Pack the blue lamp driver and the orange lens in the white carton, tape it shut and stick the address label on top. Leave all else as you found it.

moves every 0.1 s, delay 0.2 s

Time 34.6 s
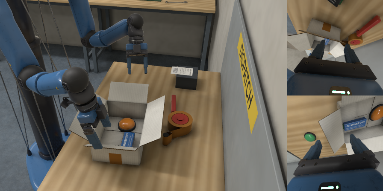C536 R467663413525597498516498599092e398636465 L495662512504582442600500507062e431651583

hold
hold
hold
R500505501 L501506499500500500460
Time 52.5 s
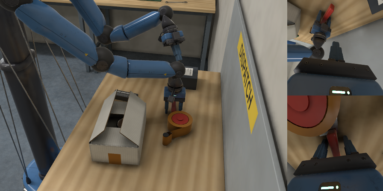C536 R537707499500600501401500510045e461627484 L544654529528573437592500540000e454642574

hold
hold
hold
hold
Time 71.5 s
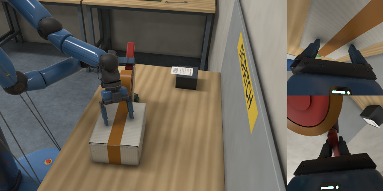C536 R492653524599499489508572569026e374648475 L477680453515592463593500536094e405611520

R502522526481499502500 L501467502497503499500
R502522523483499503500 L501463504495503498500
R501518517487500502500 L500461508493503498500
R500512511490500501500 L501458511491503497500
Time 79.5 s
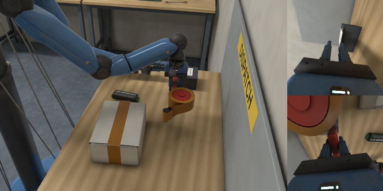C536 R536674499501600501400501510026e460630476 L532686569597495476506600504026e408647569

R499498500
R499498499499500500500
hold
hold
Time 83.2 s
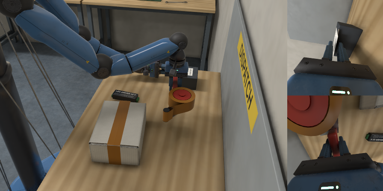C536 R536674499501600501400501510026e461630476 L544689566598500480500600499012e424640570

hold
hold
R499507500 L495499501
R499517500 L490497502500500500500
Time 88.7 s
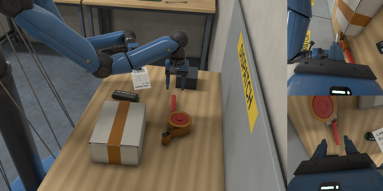C536 R537672499500600500400500510055e461629476 L496659517522527406493596527000e403649565

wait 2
B497501495
B485505481
B471509464
B461513452
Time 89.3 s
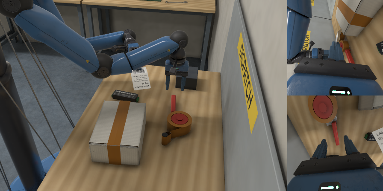C536 R536672497500600500401500511055e461629476 L496659515521527406493596527000e403649565

R492494498 B460513450
B466511458
L500500501 B480507475
hold
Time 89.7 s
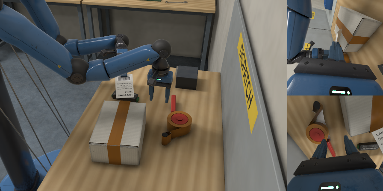C536 R514671475500600500403500525055e441629466 L477658499508527404498596527000e395649562

hold
hold
L502501499500500500500
hold
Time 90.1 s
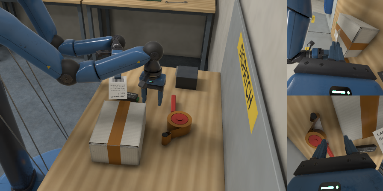C536 R512672473500600500404500528055e433630463 L475659498505527404498596527000e392649562

hold
hold
hold
hold
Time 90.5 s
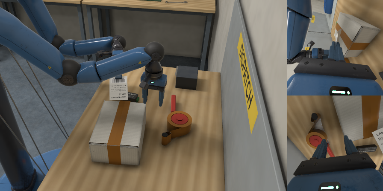C536 R511671472500600500404500528055e434629463 L474659497505527404499596527000e393649562

hold
R497499498502501498500 B500500500
R490495496505503496500
R482491493508505493500
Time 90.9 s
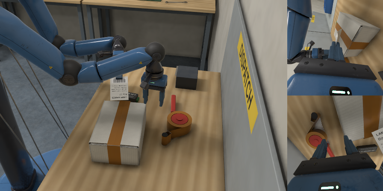C536 R512672472500600501404500528055e433629463 L475659497505527404498596527000e392649562

R477489491511507491500 L498499499
R472488488515510490500 L500500494500501500500
R469486486517511490500 L501500487500503500500
R465484484518511491500 L502500477500505500500
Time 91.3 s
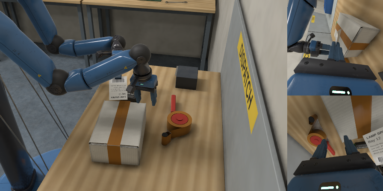C536 R503668469513598514407507537055e423637459 L474659497505527404498596527000e392649562

R462483483520512492500 L501501469500507500500
R461482482520512491500 L501500466500508500500
R462481482520512490500 L501499467501507500500
R464481483519512490500 L501499475501505500500
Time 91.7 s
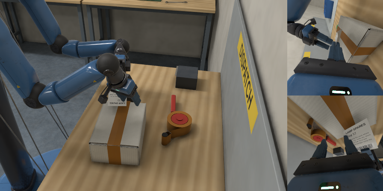C536 R487661462531588537417507555055e403647452 L475659486497527404501596527000e397647559

R467483485518511490500 L500500484500503500500
R475487489513508492500 L500500493500502500500
R484491493509505495500
R493496496
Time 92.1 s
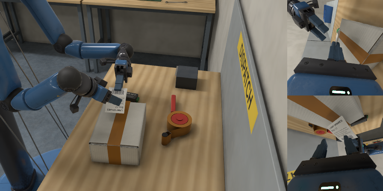C536 R472653455551569551428502570055e381652453 L475659475490528404503596527000e404644554

R499499499501501500500
hold
hold
hold
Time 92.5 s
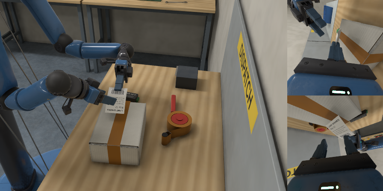C536 R469651454555564553431500572055e375652455 L475659476489528405503596528000e405644554

hold
R499500500
R499501500 L499500500
hold
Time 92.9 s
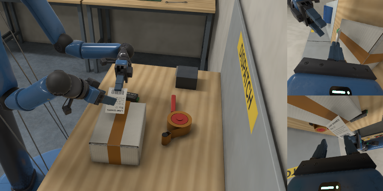C536 R469651454555565553431500572055e375652455 L475659476489528405503596528000e405644554

L500500500
hold
hold
R501503501500500500460 L499504500
R502507502500500500460 L499510500
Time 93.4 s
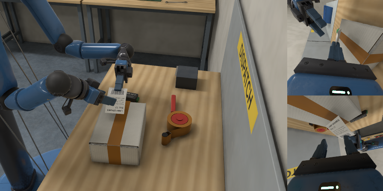C536 R469652453555565553431500572055e375652456 L475659476489528405503596528000e405644554

R503513503500500500460 L499516499
R504518504500500500460 L499520499
R504521505500500500461 L499521499
R505522505 L500520500
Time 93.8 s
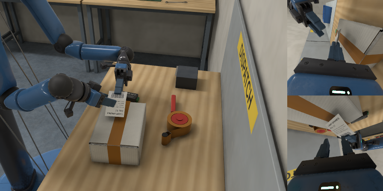C536 R470656454555565553431500572032e374652456 L475665475489528405503596528000e404644553

R505521505 L500518500
R504521505 L500516500
R504521504 L499512500
R503520503 L499508500
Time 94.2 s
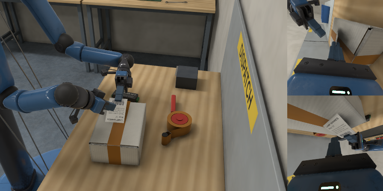C536 R473666457555565553431500572000e371652457 L475673475489528405503596527000e405643553

R502517502500500499500 L500504500
R501516501
R501514501
R500512501
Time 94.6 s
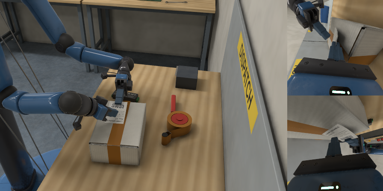C536 R474674458555564553431500572000e370652458 L475676475489528405503596528000e406643553

R500509500 L500499500499500500500
R500506500
hold
R499505500
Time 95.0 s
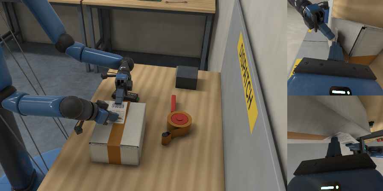C536 R474678458556564553431501572000e369652458 L475676475489527404503596527000e406643553

hold
hold
L500500500500500501516
hold
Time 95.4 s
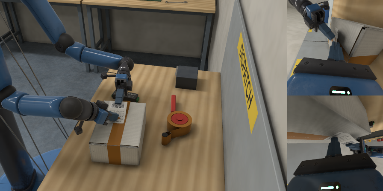C536 R474678458556563553431501572000e369652458 L475676475490527404503596527000e406643553

hold
hold
hold
hold
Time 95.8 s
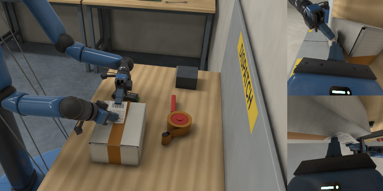C536 R474678458556563553431501572000e369652458 L475676475490527404503596527005e406643553

L500500501
L501500505
L502500511
L503499517
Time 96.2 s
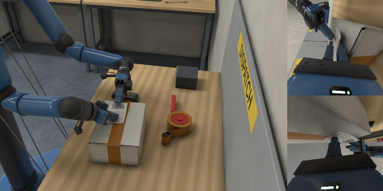C536 R474679458556563553431501572000e369652458 L474676476489527404503596527016e406643553

L503498522
L503495524
R500503500 L504490524
R500496503 L504485524
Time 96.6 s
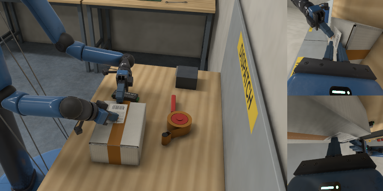C536 R474679458556563553431501572000e369652458 L475675484489527404503596527016e405644556

R501488507 L503481524
R502489517 L502478525
R502497526 L502478524
R501508520 L501483519
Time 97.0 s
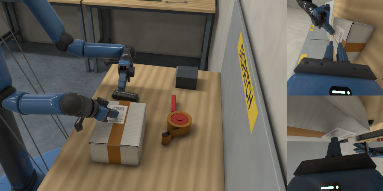C536 R475676460556564553431501572000e369652458 L477668495490527404503596527016e404644560

R500514508 L501488514
R500511501 L501494507
L501498501
hold
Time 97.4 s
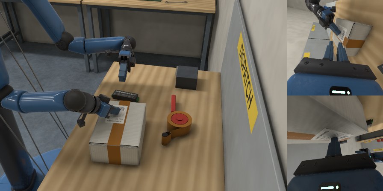C536 R475679467556564553431501572000e366652458 L478661503490527404503596527016e404645562

R500503500
R500496503
R501489508
R503489518
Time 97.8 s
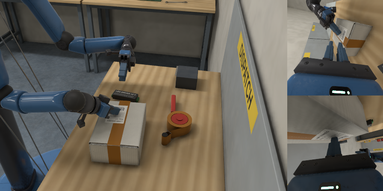C536 R475678467556564553431501572000e366652459 L478661503489527404503596527016e404644562

R502496525
R501507519
R500514508
R500511501
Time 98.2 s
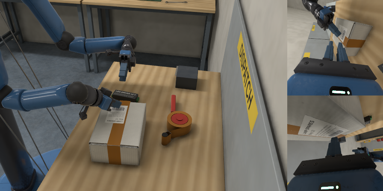C536 R476676476556564553431501572000e366652458 L478661503489527404503596527016e404644562

hold
hold
R500503500
R500494500
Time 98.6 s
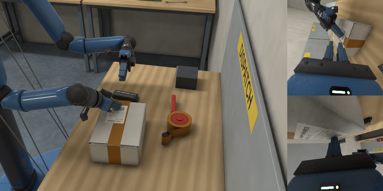C536 R476679476556564553431501572000e365652458 L478661503489527404503596527016e404644562

R500483500
R500472500
R499471500
R499482500
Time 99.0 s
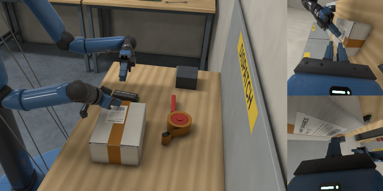C536 R476674476556564553431500572000e366652458 L478661503489527404503596527016e404645562

R500494500
hold
hold
hold
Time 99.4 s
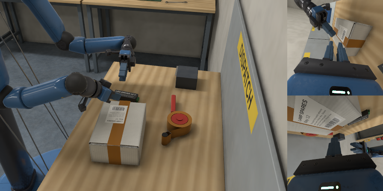C536 R476667477556564553431500572000e368652457 L478661503489527404503596527016e404644562

hold
R495495499500500500540 L495495502500500500540
R489488498500500500540 L490489505500500500540
R481481497500500500540 L483481508500500499540
